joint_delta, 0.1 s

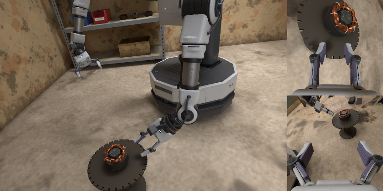R joints 103 11 80 79 -66 41, 624 -144 421, 17 90 -40, 93 -28 -25, 96. L joints 85 14 69 -67 44 58, 672 268 240, 60 -50 -63, -19 -85 49, 42. Torso joints 222. Camera 917 659 727, -51 -69 -51, -75 65 -13

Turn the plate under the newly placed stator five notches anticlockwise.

L463546499487629637500
